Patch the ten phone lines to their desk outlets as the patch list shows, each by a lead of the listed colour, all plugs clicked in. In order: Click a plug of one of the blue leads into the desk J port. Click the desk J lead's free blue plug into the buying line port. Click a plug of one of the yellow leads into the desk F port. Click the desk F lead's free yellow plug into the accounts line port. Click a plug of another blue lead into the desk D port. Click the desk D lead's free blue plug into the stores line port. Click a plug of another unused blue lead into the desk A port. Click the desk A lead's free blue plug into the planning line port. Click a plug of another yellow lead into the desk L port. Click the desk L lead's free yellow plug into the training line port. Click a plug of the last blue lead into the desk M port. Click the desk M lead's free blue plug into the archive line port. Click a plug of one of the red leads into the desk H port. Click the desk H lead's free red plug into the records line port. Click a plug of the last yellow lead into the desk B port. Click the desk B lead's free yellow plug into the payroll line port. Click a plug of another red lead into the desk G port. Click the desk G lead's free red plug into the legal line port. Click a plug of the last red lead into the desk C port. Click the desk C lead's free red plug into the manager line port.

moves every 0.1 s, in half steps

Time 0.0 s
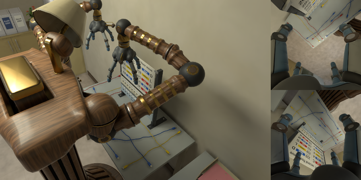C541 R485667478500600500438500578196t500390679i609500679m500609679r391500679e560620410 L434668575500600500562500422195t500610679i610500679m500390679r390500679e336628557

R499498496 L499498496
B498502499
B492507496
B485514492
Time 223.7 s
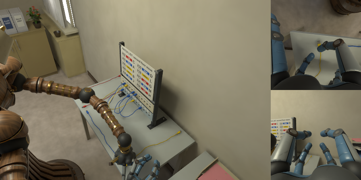C541 R524732372559458569573564477050t500466678i535500679m500535679r465500679e411705271 L487803403500600500401500513020t500520663i644500660m500480662r356500660e418717482

L499490501500568500500e503492489
L499490501500566500500e503492489
L499488501500566500500e501488493
L497488503500568500500
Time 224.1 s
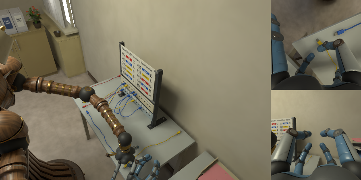C541 R524732372559458569573564477050t500466678i535500679m500535679r465500679e411705271 L487801403500600500421500561020t500520663i644500660m500480662r356500660e419715482

L499488504500568500500
L499490501500566500500
L499490501500566500500e503490489
L497490500500568500500e503488489
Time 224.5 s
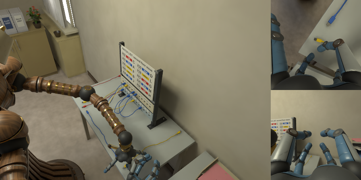C541 R524732372559458569573564477050t500466678i535500679m500535679r465500679e411705271 L487799404500600500462500593020t500520663i644500660m500480662r356500660e419713482

L499488501501568499500e501490490
L497488503501566499500e501492493
L497488503500566500500e501494493
L499490501500568500500e501494490
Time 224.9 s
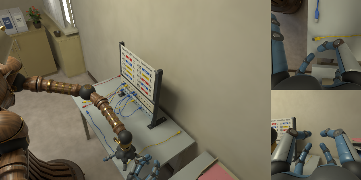C541 R524732372559458569573564477050t500466678i535500679m500535679r465500679e411705271 L488797404500600500514500599020t500520663i644500660m500480662r356500660e420711483

L499490501500568500500e500494492
L499490501500566500500e501494490
L499490501500566500500e501494490
L499488501500568500500e500494492
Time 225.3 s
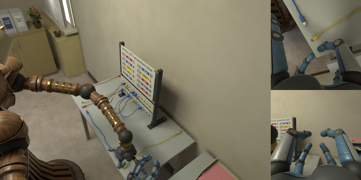C541 R524732372559458569573564477050t500466678i535500679m500535679r465500679e411705271 L488796404500600500562500579020t500520663i644500660m500480662r356500660e420709483

L497488503500568500500e501496490
L497490503500566500500e501494490
L499490501500566500500e500492492
L500488503500568500500
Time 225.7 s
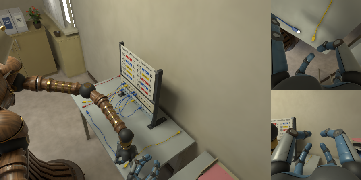C541 R524732372559458569573564477050t500466678i535500679m500535679r465500679e411705271 L488794404500600500593500537020t500520663i644500660m500480662r356500660e420707483

L499490501500568500500
L499490501499566499500
L497492503499566499500e501494496
L497498503501566499500e500494492
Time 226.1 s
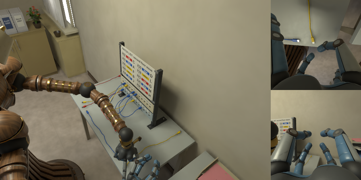C541 R524732372559458569573564477050t500466678i535500679m500535679r465500679e411705271 L489792405500600500600500492020t500520663i644500660m500480662r356500660e420706484

L499504501501566499500
L499520501500560500500
L499538501500548500500
L497558503500528500500e496528479
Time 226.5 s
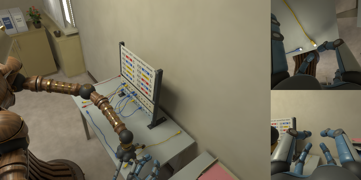C541 R524732372559458569573564477050t500466678i535500679m500535679r465500679e411705271 L489799405500600500585501447020t500520663i644500660m500480662r356500660e420709482

L497568503499510499500e496530479
L497556503e494530483
L497536500
L497516500
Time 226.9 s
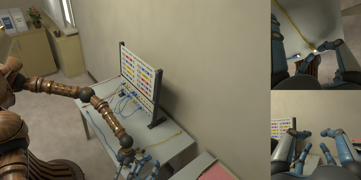C541 R524732372559458569573564477050t500466678i535500679m500535679r465500679e411705271 L489810405500600500584500445020t500520663i644500660m500480662r356500660e419715480

hold
hold
L496498501500500500500
hold
L492508506
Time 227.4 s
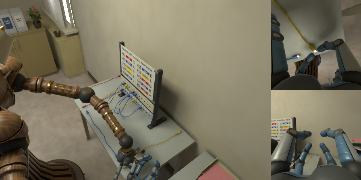C541 R524732372559458569573564477050t500466678i535500679m500535679r465500679e411705271 L489810405500600500584500445020t500520663i644500660m500480662r356500660e419715480

L486518508
L483526511
L484528513
L490524510
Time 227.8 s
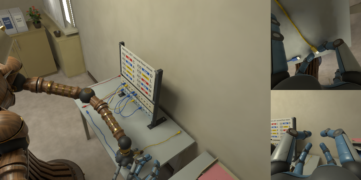C541 R524732372559458569573564477050t500466678i535500679m500535679r465500679e411705271 L486815407500600500584500445020t500520663i644500660m500480662r356500660e418718483

L494518503
L494514500
L497512500t500497500i502500498m500502501
Lt500495500m500504501
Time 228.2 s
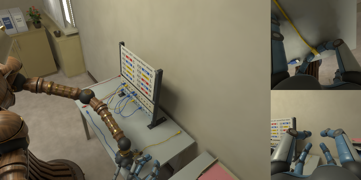C541 R524732371559458569573564477050t500466678i535500679m500535679r465500679e411705271 L486820407500600500584500445019t500519662i643500660m500480662r356500660e417721482

Lm500504501
Lt500496501m500504501
Lt500499499m500502498r498500498
Lt500496496i500500499m500507494r501500501
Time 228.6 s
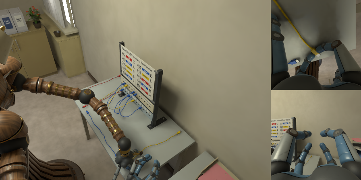C541 R524732372559458569573564477050t500466678i535500679m500535679r465500679e411705271 L486819407500600500584500445012t500515663i642500661m500484663r356500660e417721482

Lt500493493i496500503m500513490r505500504
Lt500492494i494500505m500513491r508500506
L496500501i493500506r509500507
Li492500506r508500506
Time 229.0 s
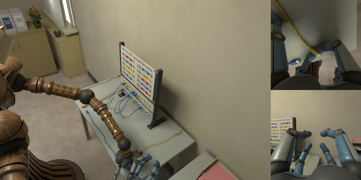C541 R524732372559458569573564477050t500466678i535500679m500535679r465500679e411705271 L486820408501600501584500445010t500514661i639500664m500485661r364500666e417721482

L494498500i491500506r508500505
L494490500i491500506r506500504
L496478501r506500503
L496464504i492500505r506500503
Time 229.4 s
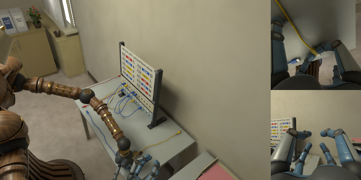C541 R524732372559458569573564477050t500466678i535500679m500535679r465500679e411705271 L486819408501600501584500445010t500514661i633500668m500485661r372500671e418720483

L493450507i492500505m501512492r505500503e507470513
L489428511i492500505r506500503
L486406520
L479398530500502503500
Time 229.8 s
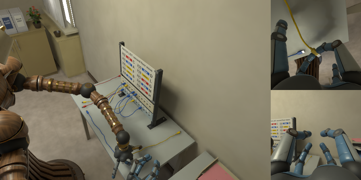C541 R524732371558458569573564477050t500466678i535500679m500535679r465500679e411705271 L484806409501600500584499445010t500514661i623500674m500485661r379500675e419711491

L472400540499500504500i498500501r503500501e500452554
L463400554496500507500e496450566
L456402566494500511500r503500501e486460579
L450406575492496514500e482470581
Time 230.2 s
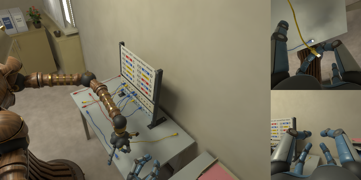C541 R524732372558458569573564477050t500466678i535500679m500535679r465500679e411705271 L478784419498600498583500445010t500514661i621500675m500485661r383500677e418701508

L450410581490490516500e473472586
L458420585490474518500e470476581
L469434585490454521500
L483456574493442524500
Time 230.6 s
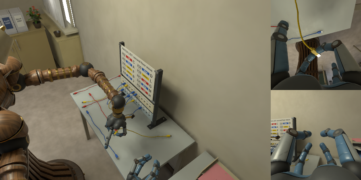C541 R524732372558458569573564477050t500466678i535500679m500535679r465500679e411705271 L468764439488598488592507463010t500514661i621500675m500485661r385500677e410696529

L497476559494436525500e482510533
L504490547496434527500e487512521
L506494545497434525500e489510520
L506494545501436524500e490502518
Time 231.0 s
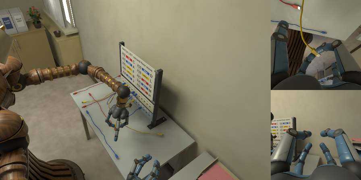C541 R524733371559458569573564477050t500466678i535500679m500535679r465500679e411705272 L469761450478595476596525511010t500514661i621500675m500485661r385500677e406698537

L506490545504438524500e487498518
L506492542507438521500e490496516
L506492542510438518500e486492520
L504494541511438517500e486490520
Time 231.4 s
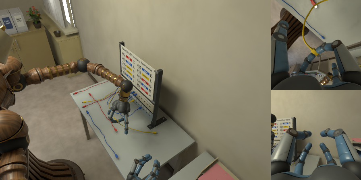C541 R524732372559458569573564477050t500466678i535500679m500535679r465500679e411705271 L471759459477592469575537555010t500514661i621500675m500485661r385500677e402696542

R496498501 L504492541514438514500e484484521
R490500510497498503500 L504492541518440510500e486472520
R483502520494498508500 L503492542523440506500e486464520
R467506538487498516500e500490500 L503490540525438500500e486456517
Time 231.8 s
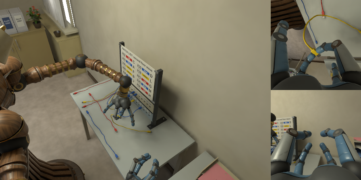C541 R522733374559461571572566477050t500466678i535500679m500535679r465500679e411703271 L473758468483595472537532587010t500514661i621500675m500485661r385500677e399690548

R452512557483496523500e496462493 L503492540528438497500e489454514
R436516575479492527500e500448494 L503490540528438494500e492452508
R428522589477490528500e504456501 L503490540528438492500e490444504
R424526599480490528500e510476504 L503494540528436489500e492446500
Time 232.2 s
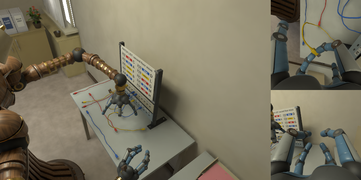C541 R510738390561483577559575470050t500466678i535500679m500535679r465500679e408695269 L475757477498599489491511599010t500514661i621500675m500485661r385500677e395678551

R421526602482490527500e518494507 L504492538528436486500e499452493
R419528603484490521500e525512517 L504492538524436484500e500454489
R419528603492490514500e544524527 L503492537521436484500
R419530603497490506500e552540533 L504492538520436483500
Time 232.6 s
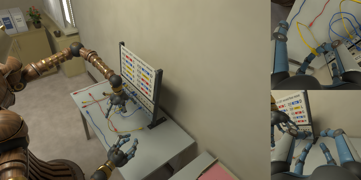C541 R494745413557500582549580466050t500466678i535500679m500535679r465500679e413697272 L477756487510599509445497583010t500514661i621500675m500485661r385500677e394668550

R422530603501490499500e555562541 L506492537517438483500
R422530603510490490500e552592550 L504494533514442486500
R421532602513488484500e542614559 L503494528510450487500
R422532600516490479500e535624566 L501496521507466490500
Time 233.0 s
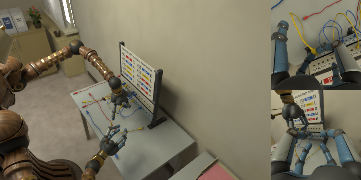C541 R477752436551492586556579474050t500466678i535500679m500535679r465500679e424716282 L479755494513596525414499551010t500514661i621500675m500485661r385500677e395662547

R425532598517490477500e530622575 L499496513504480496500
R436528583516492479500e524602572 L496496507501490499500
R449520565514494480500e520576565 L497498503
R465514544510494484500
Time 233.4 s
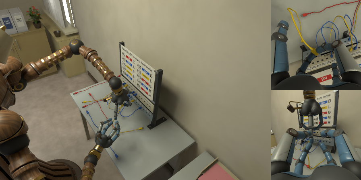C541 R464758455543474586570570487050t500466678i535500679m500535679r465500679e429739297 L479754496513595528409500542010t500514661i621500675m500485661r385500677e396661546

R479508527507496490500
R489502511
R494500503
hold
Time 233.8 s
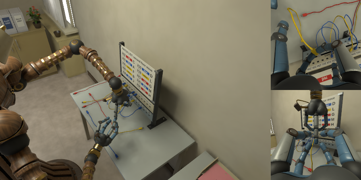C541 R461759459540469586573567490050t500466678i535500679m500535679r465500679e430743301 L479754496513595528410500543010t500514661i621500675m500485661r385500677e396662546

hold
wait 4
L496500501
hold
hold
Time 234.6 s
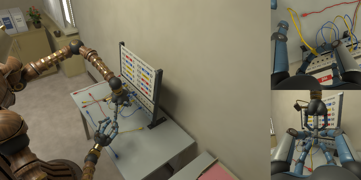C541 R461759459540469586573568490050t500466678i535500679m500535679r465500679e430743301 L479755496513595528410500543010t500514661i621500675m500485661r385500677e396662546

hold
R503494514t500504500i495500500m500496500r505500500 L493500490
R510490530 L489504480
R518486550t500504500i495500500m500495500r505500500 L484508473
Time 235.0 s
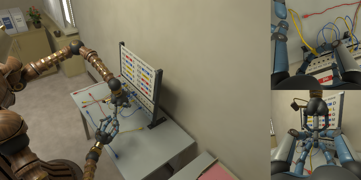C541 R463758463540469586573567490043t500469678i531500679m500532679r469500679e431744303 L477755493513595528410500543010t500514661i621500675m500485661r385500677e396662545

R525488562t500504500i495500500m500495500r505500500e525526554 L483510472
R525498562t500504500i495500500m500495500r505500500e525524557 L484510473
R521508555t500501500i498500499m500498499r502500499e521524552 L487506479
R516510544t500505498i491500496m500491496r509500496e517520545 L492502486
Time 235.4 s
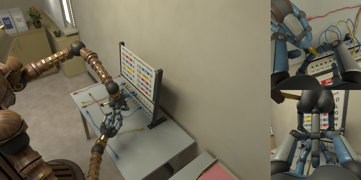C541 R469758476540469586573567490035t500473678i526500678m500527678r474500678e437750314 L475758488513595528410500543010t500514661i621500675m500485661r385500677e398663543

R511508534t500501500i498500499m500498499r502500499e511516537
R508502525t500505498i492500497m500492497r508500497e510508527
R506496520t500499501i503500502m500503502r498500502e508506520
Rt500502501i500500502m500500502r500500502e506502511
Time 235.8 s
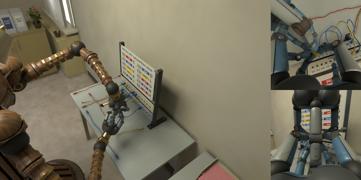C541 R471758481540469586573568490027t500476678i522500677m500523677r478500677e439752320 L475758487513595528410500543010t500514661i621500675m500485661r385500677e398663543

Ri500500503m500500503r500500503
R497498500t500504501i497500501m500497501r503500501
Rt500504500i495500500m500495500r505500500
Rt500505500i494500500m500495500r506500500
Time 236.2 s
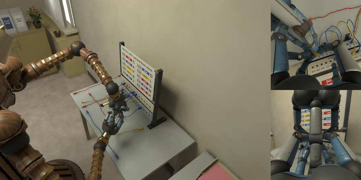C541 R472758481540469586573568490020t500480679i519500679m500520679r481500679e439752320 L475758487513595528410500543010t500514661i621500675m500485661r385500677e398663543

Rt500505500i495500500m500495500r506500500
Rt500505500i494500500m500495500r506500500
Rt500505500i500500499m500494500r502500499
Rt500503498i494500496m500495497r506500496 Li499500500m502512492
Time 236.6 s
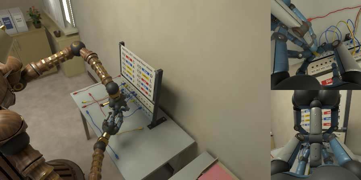C541 R471758481540469586573568490013t500484680i517500680m500516680r484500680e439752320 L475758488513595528410500543010t500514661i621500675m500485661r385500677e398663543

Rt500505496i490500494m500492494r510500494
Ri491500496r508500496
Rm501495497 L497498500497500500500i497500501
Rt500502499i494500497m501495498r506500497 L497498500487500504500
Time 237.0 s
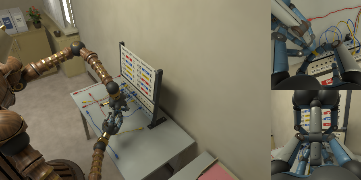C541 R471758481540469586573568490005t500488677i512500677m500512676r489500677e439752320 L475757488513595527410500543009t500514661i619500676m500485661r385500677e398663543

Rt500503499i493500496m500494497r508500496 L496500501476500510500
Rt500504498i492501495m500493496r509500495 L496500501465500516500
Ri490501495m500492496r510500495 L497498503459500518500t500494496i499500500m502509494
Rt500505497i489501494m500491495r511500494 L499498501463500517500t500498499m501503498
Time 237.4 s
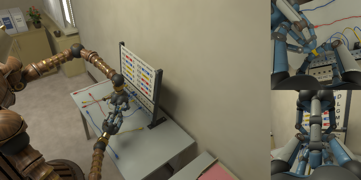C541 R471758481540469586573568490004t500488677i512499677m500511677r489500677e439752320 L474758487500600500409500543010t500514661i616500677m500485661r385500677e394672551

Rt500506497i488501493m500490494r512500493 L497500500472500511500t500501500i501500500m500499500e492538517
Rt500507496i487501492m500489493r513500492 L497498500482500507500t500501500
Rt500507496i486501492m500488493r514500492 L497494500t500502500m500498500
Rt500508496i485500491m501486492r516500491 L497486500t500502499m500498499
